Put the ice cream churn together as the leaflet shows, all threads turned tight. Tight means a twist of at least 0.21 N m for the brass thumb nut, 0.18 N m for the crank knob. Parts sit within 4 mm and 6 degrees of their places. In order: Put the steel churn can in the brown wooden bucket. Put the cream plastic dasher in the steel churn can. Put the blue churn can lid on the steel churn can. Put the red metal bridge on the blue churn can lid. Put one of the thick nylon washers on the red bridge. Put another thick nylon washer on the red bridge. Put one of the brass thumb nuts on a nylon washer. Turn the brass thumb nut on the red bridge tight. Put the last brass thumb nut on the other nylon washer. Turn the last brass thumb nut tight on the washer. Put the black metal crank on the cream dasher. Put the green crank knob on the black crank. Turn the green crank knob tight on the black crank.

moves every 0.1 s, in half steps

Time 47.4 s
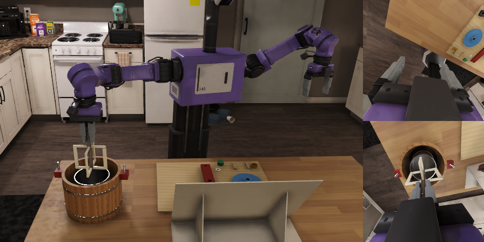C525 R427638501500600500600500500013e422609579 L643621589500600500407500463094e643573668

R498536493501502498500
R499558494
R499574494
R501584493
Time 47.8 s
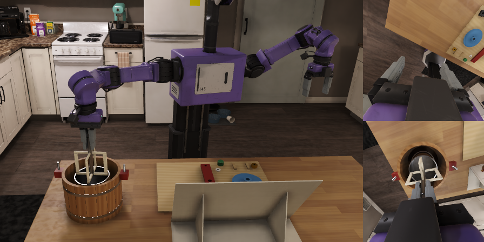C525 R427645501500600500600500499013e420612580 L643621589500600500407500463094e643573668

R499588492
R499588492
R499588492
R499584494
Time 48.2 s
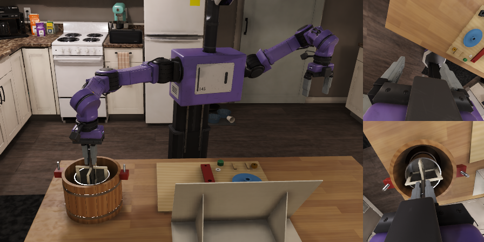C525 R427660501500600500600500499013e418616581 L643621589500600500407500463094e643573668

R499578494
R499560494
R499544492
R499530492
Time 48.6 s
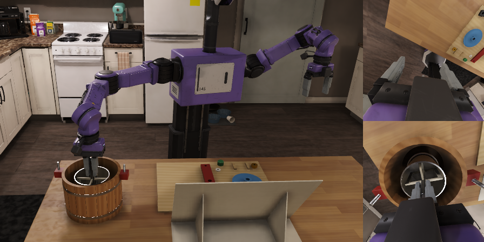C525 R427671501500600500600500499013e418619582 L643621589500600500407500463094e643573668

R499526492501500498519
hold
R498512493
hold
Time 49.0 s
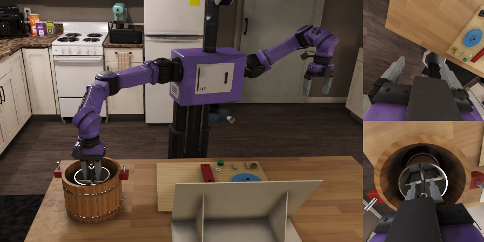C525 R427673501500600500600500499032e418619582 L643621589500600500407500463094e643573668

hold
hold
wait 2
R499486492
R499464492
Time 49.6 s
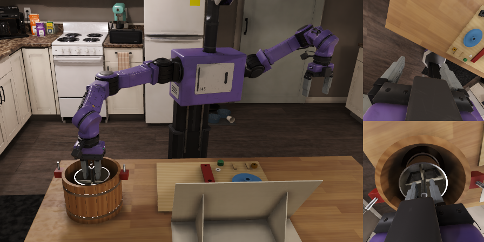C525 R427672501500600500600500499032e418619582 L643621589500600500407500463094e643573668

R499426492
R507400495502498501503
R543398506
R585418519e491482508
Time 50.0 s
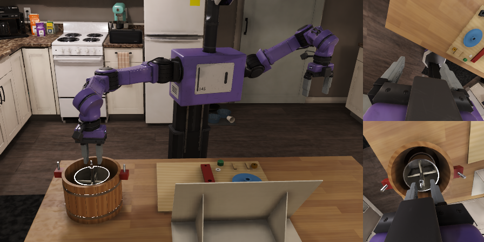C525 R431656502500600500600500499035e418615582 L643621589500600500407500463094e643573668

R626456531
R647488537501500498504
R657512540
R661524541
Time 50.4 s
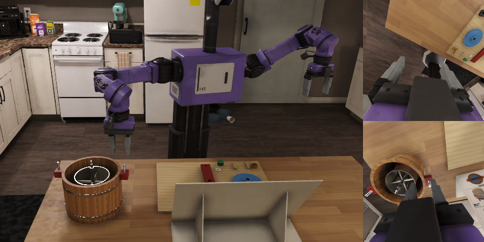C525 R455653509500600499600500499039e417615583 L643621589500600500407500463094e643573668

R661534541
R661540541501500498503
R660548543
R660552543e574518436
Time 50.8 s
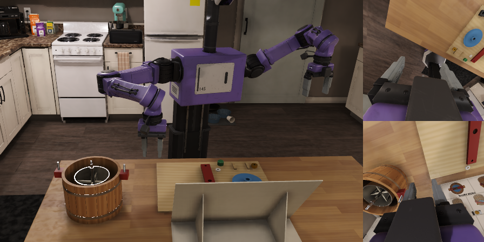C525 R482659516499600499600501499042e421617579 L643621589500600500407500463094e643573668

R658554542e590522429
R658554542502498497503e601526427
R657554540e614524427
R656554542e627528430
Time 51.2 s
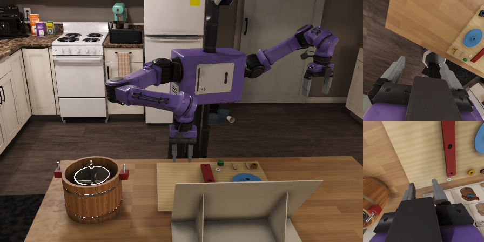C525 R508667523500600500600500500045e431622571 L643621589500600500407500463094e643573668

R656554542501500498500
R656554542500500500503
R656554542
R656554542
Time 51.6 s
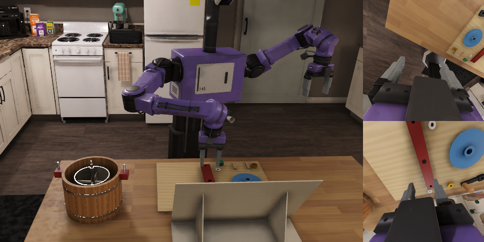C525 R535676530499600500600501499048e448627563 L643621589500600500407500463094e643573668

R653554542
R651552541500500497503
R643550539e682522502
R628544535e675518514
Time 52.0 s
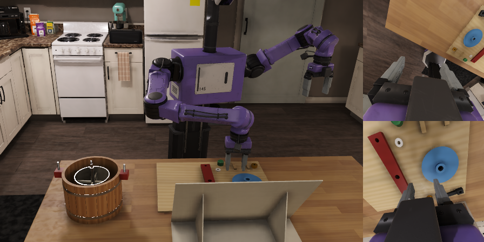C525 R561684537499600501600501499051e470632560 L643621589500600500407500463094e643573668

R600536528
R568526521
R535518510
hold
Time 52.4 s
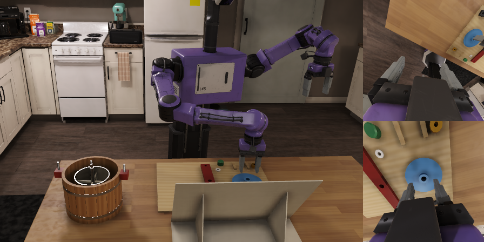C525 R573687541500600500600500499051e484635562 L643621589500600500407500463094e643573668

hold
hold
hold
hold
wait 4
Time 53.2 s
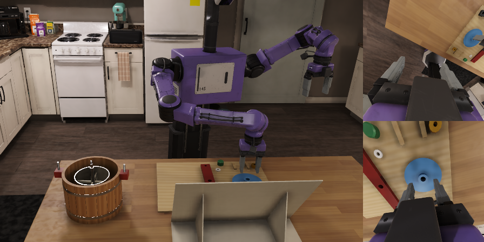C525 R573688541500600500600500499051e484635562 L643621589500600500407500463094e644573668

hold
R496502502
hold
hold
R496504499
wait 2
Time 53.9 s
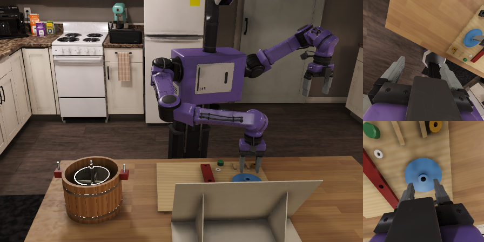C525 R573687541500600500600500499051e484635562 L643621589500600500407500463094e644573668

R496520499
R496538499
R496556499
R496562499
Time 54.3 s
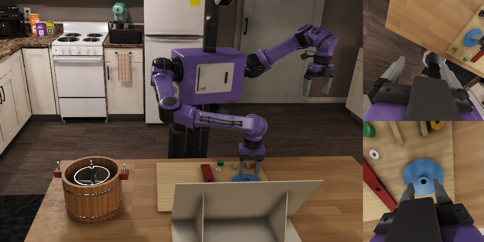C525 R572693541500600500600500499051e484637562 L643621589500600500407500463094e644573668

R497554500
R497538500
R497522500
hold
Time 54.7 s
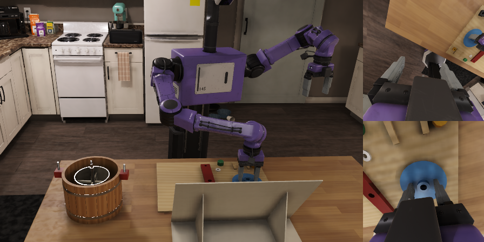C525 R573699541500600500600500499051e485640564 L643621589500600500407500463094e644573668

hold
R496502499500500500476
hold
hold
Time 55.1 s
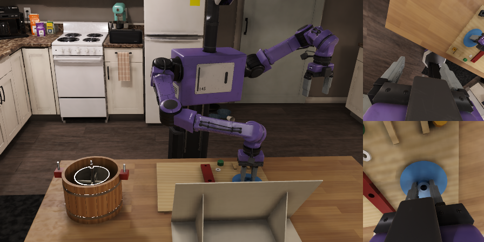C525 R572699541500600500600500499031e485640564 L643621589500600500407500463094e644573668

hold
hold
R497504500501500498495
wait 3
R485488496500500500504
R469472494
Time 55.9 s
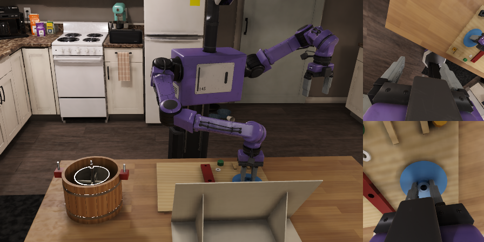C525 R572699541500600500600500499031e485640564 L643621589500600500407500463094e644573668

R437456483
R405448475
R374444466
R355440461e428460488
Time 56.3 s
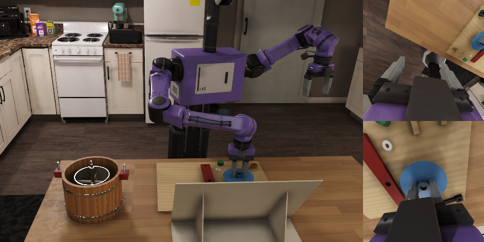C525 R559690537501600499600499499031e471636561 L643621589500600500407500463094e644573668

R346438459e423458495
R344438458e421460503
R344438458
R344438458
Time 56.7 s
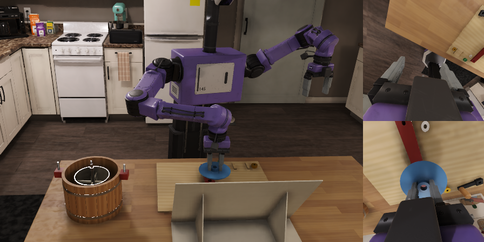C525 R534679530501600499600499499031e449631563 L643621589500600500407500463094e643573668

R344438458
R344438458
R344438458
R347436458
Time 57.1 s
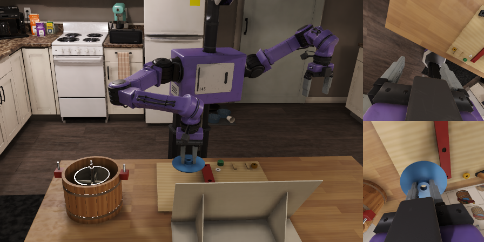C525 R508667524501600499600499499031e432623570 L643621589500600500407500463094e643573668

R346438456
R346438456
R344444455
R344450455
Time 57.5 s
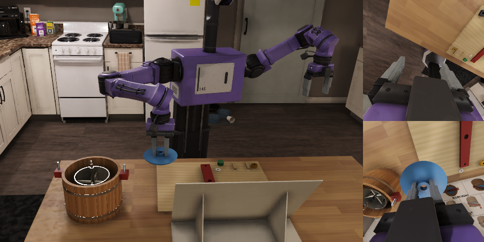C525 R482656517501600500600499499031e421617578 L643621589500600500407500463094e643573668

R340460454
R338470453
R337482452e492488507
R339490451
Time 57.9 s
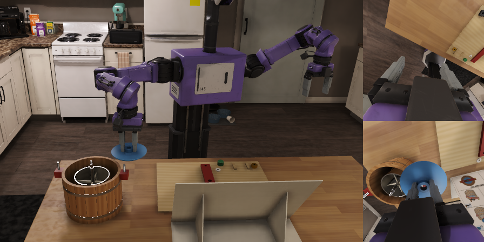C525 R455650510501600500600499499031e417614583 L643621589500600500407500463094e643573668

R347498452
R362504454
R395512462
R428516471
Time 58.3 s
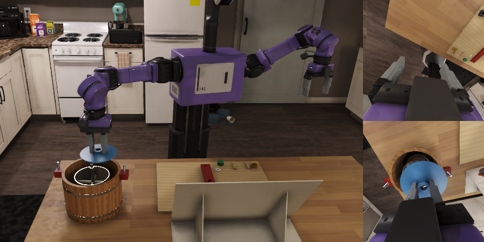C525 R431649503501600500600499499031e417614582 L643621589500600500407500463094e644573668

R463516479
R484510485
hold
hold
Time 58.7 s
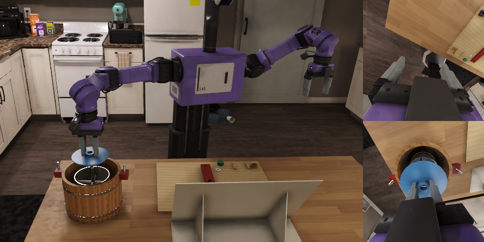C525 R427651502500600500600500499031e418614581 L643621589500600500407500463094e644573668

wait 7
R499506489
hold
hold
hold
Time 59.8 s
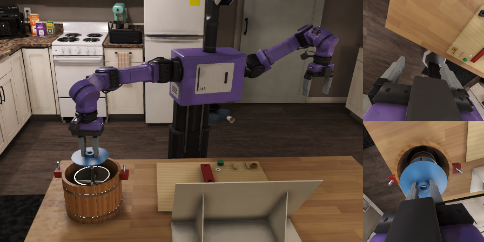C525 R427651501500600500600500499031e419614581 L643621589500600500407500463094e644573668

hold
R501518493
R501534493
R501548493
R501554493
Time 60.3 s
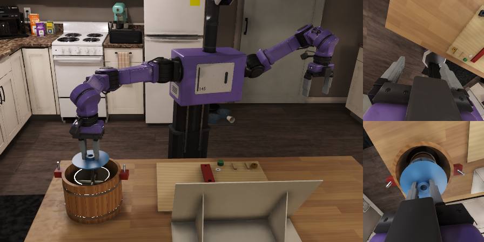C525 R427655502500600500600500499031e418615581 L643621589500600500407500463094e644573668

R499552492
R499548492
R499534492
hold
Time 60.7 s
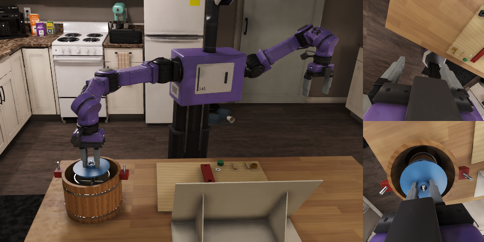C525 R427662502500600500600500499031e418617582 L643621589500600500407500463094e644573668

hold
hold
R498516493
R499528492
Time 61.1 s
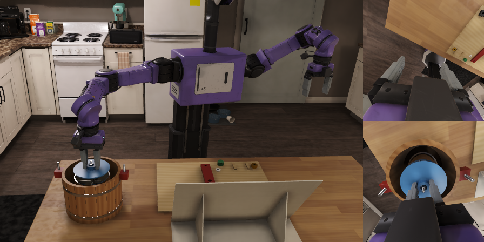C525 R427664502500600500600500499031e418617582 L643621589500600500407500463094e644573668

R499538492
R497538490
R497532490
R499526492
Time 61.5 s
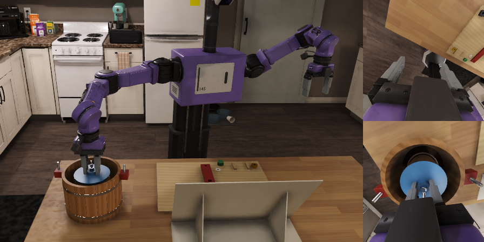C525 R427668501500600500600500499031e418618582 L643621589500600500407500463094e644573668

R498518493
hold
hold
hold
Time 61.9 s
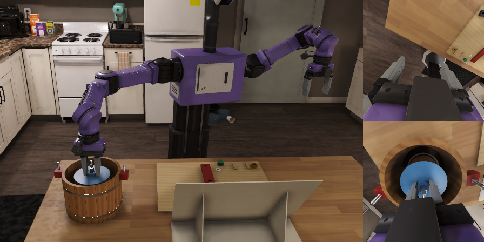C525 R427670502499600500600501499031e418618582 L643621589500600500407500463094e644573668

hold
hold
R499508492501500498515
hold
hold
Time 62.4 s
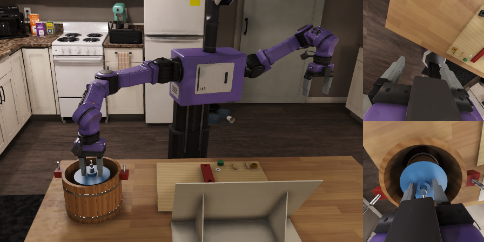C525 R427670502500600500600500499046e418618582 L643621589500600500407500463094e644573668

hold
R499494492
R499478492
R499450492
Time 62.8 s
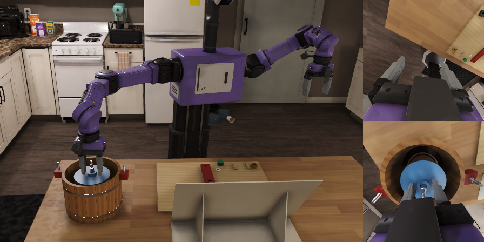C525 R427668501500600500600500499046e418618582 L643621589500600500407500463094e644573668

R502420494501498498500
R526410503501498498503
R568424521
R609456536503496500505e486490514
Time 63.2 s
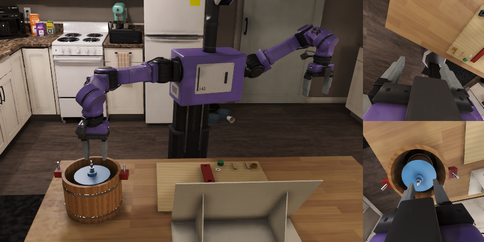C525 R434654504500600500600500500051e417615583 L643621589500600500407500463094e644573668

R635486546e490498513
R645510549503496500500e500502500
R648526549501496498500e508506486
R648538549501496498504e520506478
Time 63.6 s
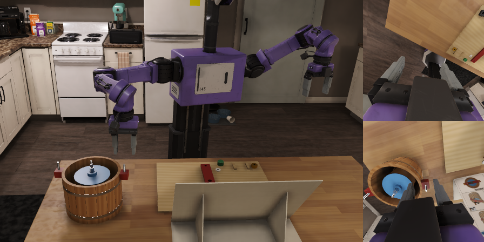C525 R458654512499600499600501502055e415616585 L643621589500600500407500463094e643573668

R644550551501496498500
R642560549
R641570548502496497500
R638574548502496497503
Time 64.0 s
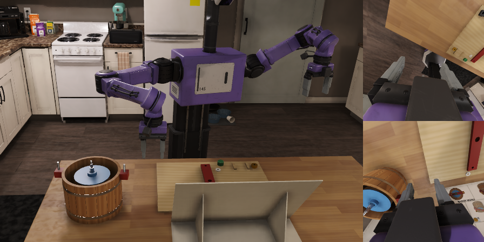C525 R482663521499600500600501504058e418618582 L643621589500600500407500463094e643573668

R638576548
R638576548501496498500e586534430
R638576548501496498500
R638574548501496498503
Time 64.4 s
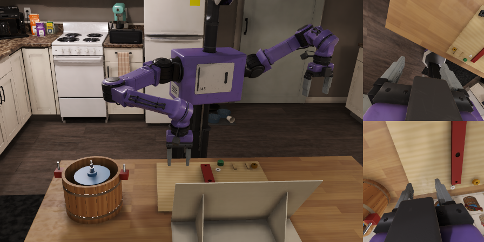C525 R505675529499600500600501506061e426623574 L643621589500600500407500463094e643573668

R636574547501496498500
R629570547501496498500
R617566542
R597554536500496497500
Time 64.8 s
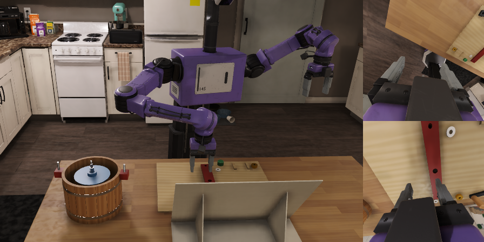C525 R526686537499600501600501508061e440630567 L643621589500600500407500463094e643573668

R571540526
R544526515
R521516506
hold
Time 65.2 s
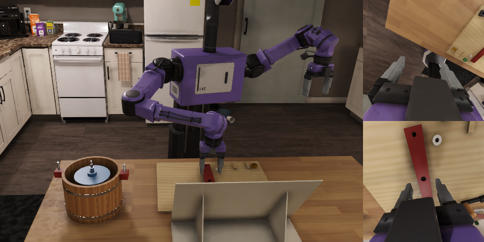C525 R534690540500600500600500509061e447633564 L643621589500600500407500463094e643573668

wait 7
R497504500
hold
hold
hold
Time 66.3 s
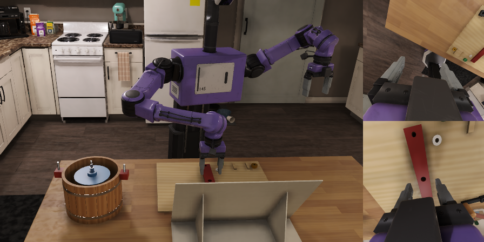C525 R534690540500600500600500509061e447633564 L643621589500600500407500463094e644573668

R498522499
R497538500
R497556500e554526490
R497562500
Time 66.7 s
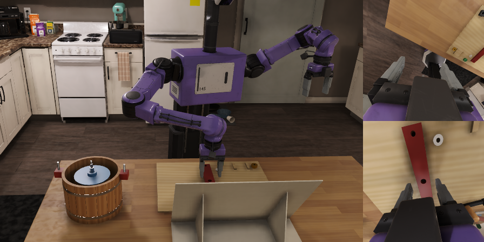C525 R534694540500600500600500509061e447635565 L643621589500600500407500463094e644573668

R498554499
R497538500
R498522499
hold
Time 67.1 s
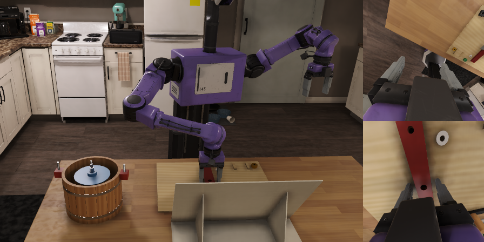C525 R534701540500600500600500509061e448638566 L643621589500600500407500463094e643573668

hold
R498504499500500500476
hold
hold
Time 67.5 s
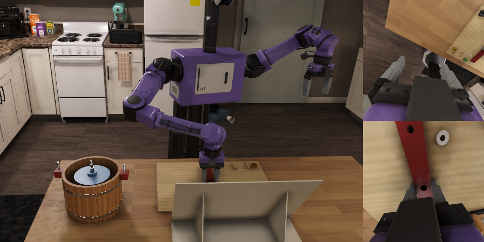C525 R534702540500600500600500509040e448639566 L643621589500600500407500463094e643573668

R498502499500500500495
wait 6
R498484499501500498504
R496464499501498498500
R482434493501492498500
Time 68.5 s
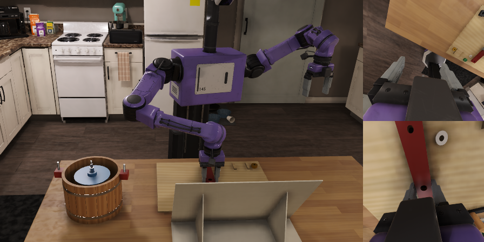C525 R534699540500600500600500509040e448637565 L643621589500600500407500463094e643573668

R462416487502482501500
R429404474500470500500
R401404464500458500500 L497498498
R383408458501450498500
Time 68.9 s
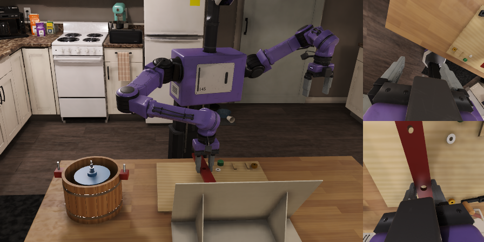C525 R525684536500600499597500524040e440628567 L643621589500600500407500463094e643573668

R377410456503446500500e462440513
R375410454502446501500e468448515
R375410454502446501500
R375412454502446501500
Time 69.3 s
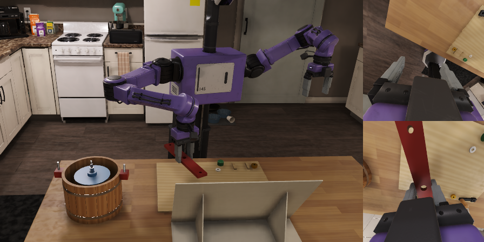C525 R505668529500600500585500553040e427620574 L643621589500600500407500463094e644573668

R371418453502446501500
R366428450500444500500
R360442448500444500500
R356460447501444498500
